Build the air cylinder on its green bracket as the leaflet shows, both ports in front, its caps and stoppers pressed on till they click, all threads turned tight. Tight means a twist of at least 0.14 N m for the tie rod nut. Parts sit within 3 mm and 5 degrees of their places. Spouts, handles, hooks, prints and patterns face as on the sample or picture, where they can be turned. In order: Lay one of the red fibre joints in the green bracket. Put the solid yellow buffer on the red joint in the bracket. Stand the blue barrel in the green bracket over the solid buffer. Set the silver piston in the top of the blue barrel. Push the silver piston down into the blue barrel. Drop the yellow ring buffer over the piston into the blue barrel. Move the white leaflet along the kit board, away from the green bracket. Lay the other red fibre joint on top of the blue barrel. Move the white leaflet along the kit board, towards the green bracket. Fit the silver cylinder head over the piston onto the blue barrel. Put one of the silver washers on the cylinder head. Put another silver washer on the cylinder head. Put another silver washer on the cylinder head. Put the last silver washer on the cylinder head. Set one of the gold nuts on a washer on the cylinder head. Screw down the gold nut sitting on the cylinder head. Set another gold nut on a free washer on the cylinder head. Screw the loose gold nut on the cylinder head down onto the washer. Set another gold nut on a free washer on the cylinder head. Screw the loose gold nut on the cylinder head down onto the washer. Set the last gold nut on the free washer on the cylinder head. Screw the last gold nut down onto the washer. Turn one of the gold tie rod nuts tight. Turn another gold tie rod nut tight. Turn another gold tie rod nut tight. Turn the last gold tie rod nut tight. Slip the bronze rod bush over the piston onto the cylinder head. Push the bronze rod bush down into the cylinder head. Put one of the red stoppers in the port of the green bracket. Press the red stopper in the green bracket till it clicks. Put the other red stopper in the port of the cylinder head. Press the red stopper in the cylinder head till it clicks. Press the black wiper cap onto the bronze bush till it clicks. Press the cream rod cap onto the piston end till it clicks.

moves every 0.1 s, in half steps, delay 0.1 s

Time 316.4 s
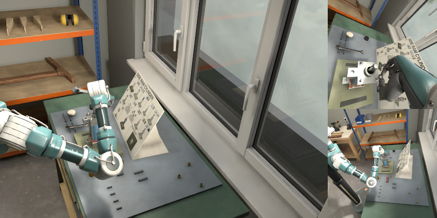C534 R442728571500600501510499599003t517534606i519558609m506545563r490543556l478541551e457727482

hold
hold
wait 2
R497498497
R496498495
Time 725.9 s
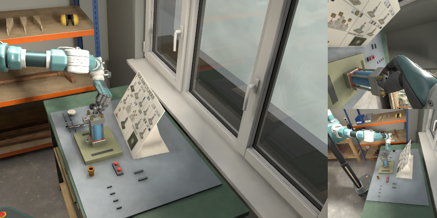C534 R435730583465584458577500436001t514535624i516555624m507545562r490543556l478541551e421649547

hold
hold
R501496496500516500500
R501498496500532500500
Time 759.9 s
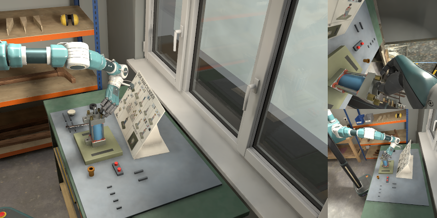C534 R441729572439575472542500409012t515528624i515566625m506543574r490540566l479539559e420646552

hold
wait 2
R497498499
Rt500505500i500496500
hold
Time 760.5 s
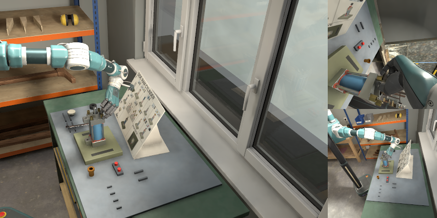C534 R441730572440575472542500409010t515529624i515565625m506543574r490540566l479539559e420646552

Rt500505500i500496500
Rt500505500i500496500
Rt500505500i500496500
Rt500500499i500495500
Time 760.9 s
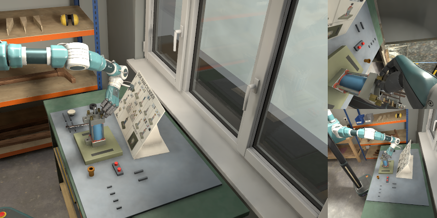C534 R441730572440575472542500409003t515534625i516560625m506543574r490540566l479539559e420646552

Rt500499499i501495500
Rt501517494i502485494m500500499r500500499l500501499
Rt504534485i506472485m500500497r500500497l501500498
Rt506545475i508463475l501500497
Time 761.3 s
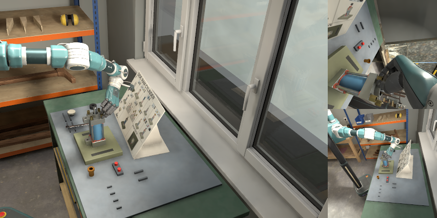C534 R441730572440575472542500409000t515535624i516557625m506543573r490540565l479539558e420646552

Rt506543476i508463476m500500497r500500497l501500497
Rm500500497r500500497
Rm500500497r500500497l500500498
Rm500500497r500500497l500500498
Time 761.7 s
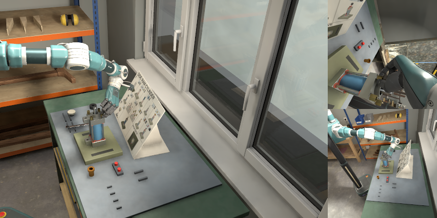C534 R441730572440575472542500409000t515536624i516557625m506544569r490540561l479539555e420646552

hold
R497498497500508500500m500500497r500501497l500501498
R498498494500524500500
R497498492500536500500m500500497l500501498
R497498492500538500500
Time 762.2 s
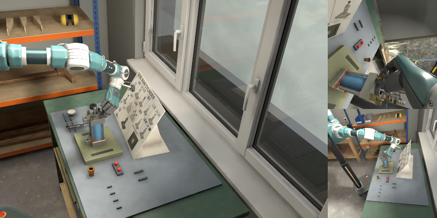C534 R441730572437575479532500405000t514536624i516557625m506544566r490541557l479540553e420648551

R495498493500538500500t507542476m500501498r500501499l500501499
R495498491500538500500
R495496491500540500500
R495496491500540500500m500500499r499501499l500501499e499510492
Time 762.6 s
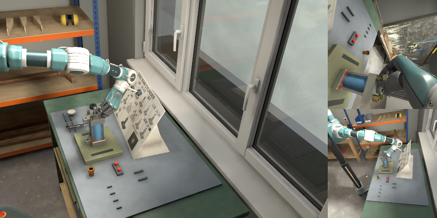C534 R441730571433574497505500400000t514536624i517556625m506545564r490542557l478541551e420651549

R493498492502538499500
R493496492502538499500
R491496493500538500500
R491496493500538500500
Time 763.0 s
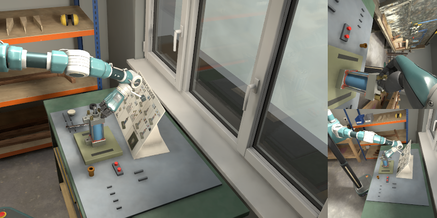C534 R442730571435575516477500403000t514535624i517556624m506545563r490542556l478542551e422651544

R492496494500530500500t509543476i507465478r500501500
hold
R493496498500504500500
hold
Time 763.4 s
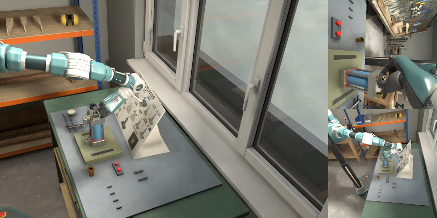C534 R442730571439575526461500408000t513535624i517556624m506545563r490543556l478542550e422651540

Rt510544474
R492496496502508499500
R490496495502520499500
R490496495502528499500t510543475
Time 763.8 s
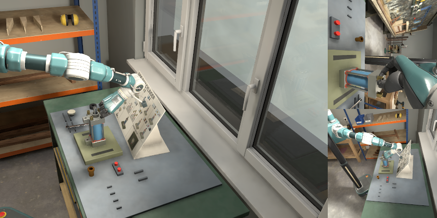C534 R441730571441575530454500411000t514535624i517556624m506545563r490543556l478542550e423651538

R490498495500530500500
R489498493500532500500
R489496493502532499500
R487496494502532499500
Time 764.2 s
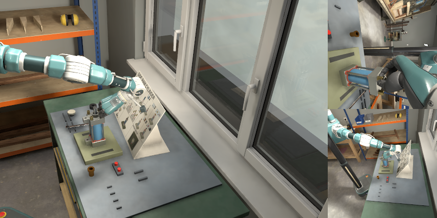C534 R441730570449575543436500423000t513534624i517555624m506545563r490543556l478542550e423650530

R488496496500534500500t512544474i507467479
R488496496501526502500
hold
R491496499500504500500i506469481
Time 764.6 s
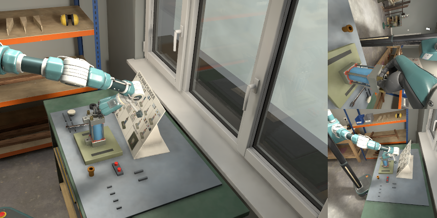C534 R441730570457575551424500436001t513533625i517554623m506545563r490543556l478542550e424649523

hold
R493496498502500499500
R495498498500500500500
hold
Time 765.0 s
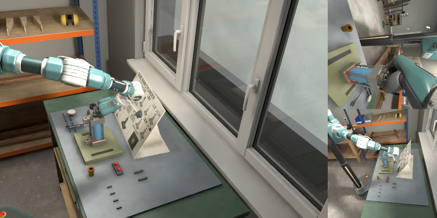C534 R441730570457575551423500436001t513533625i517554623m506545563r490543556l478542550e424649523

Rt513546473
hold
Rt509530488i503480491
Rt501505499i500496499
Rt500499500i500501500
Rt500499500i500501500
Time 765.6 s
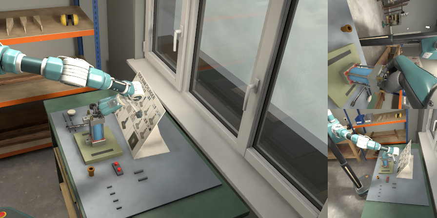C534 R441730570457575550423499436004t512531625i517555624m506545563r490543556l478542550e424649523

Rt501500499i500502500
Rt501499499i500503500
Rt501495499i499508500m500500502r500498502l500499502
Rt503496499i499509501m500500504r500499504l500499503
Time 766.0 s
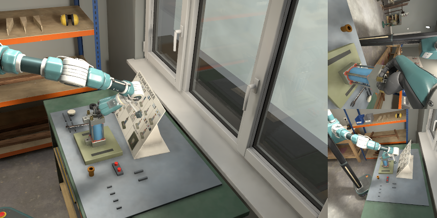C534 R441730570457575551423499436009t512528624i517559624m506545563r490543556l478542551e424649524

Rt502499500i498506501m500499504r500497504l501498506
Rt502502500i499501501m500499507r500499506l501499503
Ri499500501m500500505r500500504l501498504
Rm500501504r500500504l501499503
